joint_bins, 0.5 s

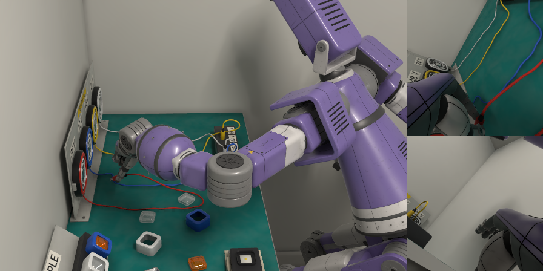R joints -29 13 -3 133 7 37 -3, 298 -161 23, 93 16 -34, 34 6 94, 96, tips 15 -12 123, 21 106 124, 4 106 125, -13 107 122. L joints 91 94 -60 104 102 -46 -54, 498 444 91, 31 28 -91, -62 79 3, 2, tips 15 -34 125, 16 -58 127, 7 -45 64, -10 -42 57. Torso joints 317. Base. Camera -412 1272 954, 52 -68 -52, -79 -61 2

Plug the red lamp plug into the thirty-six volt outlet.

128 128 128 128 128 128 128 255 128 128 128 128 128 128 128 128 128 128 128 128 134 128 138 130 144 95 136 0 129 124 127 129 132 126 128 128 127 128 128 128 128 128 128 128
